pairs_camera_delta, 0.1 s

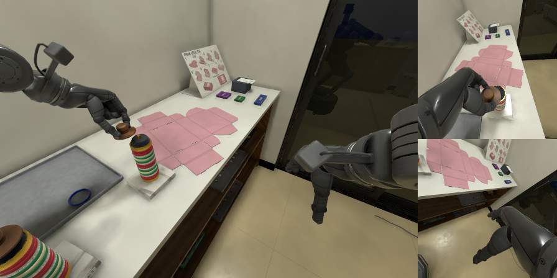R 193 102 347, 0 80 60, 0 -60 80, 96, tips 15 -12 123, 21 106 124, 4 106 125, -13 107 122, -28 104 102. L -226 -31 442, 41 77 49, -15 59 -80, 19, tips 14 -20 125, 16 -63 125, 7 -45 62, -10 -43 56, -22 -42 51. Base. Camera 1267, 0 -80 -60

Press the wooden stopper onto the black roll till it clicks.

R: position x=+0 y=+0 z=+0 rotation rx=+0.1 ry=+0.0 rz=+0.0 | L: position x=+24 y=-9 z=+11 rotation rx=+0.4 ry=+3.8 rz=+2.2 grip=-15 thumb thumb_x=+2 thumb_y=-12 thumb_z=-2 index index_x=+1 index_y=+9 index_z=-3 middle middle_x=+0 middle_y=+1 middle_z=+1 ring ring_x=+0 ring_y=+0 ring_z=+0 little little_x=+1 little_y=+1 little_z=+1 | base forward=+0 left=+0 turn_left=+0.0
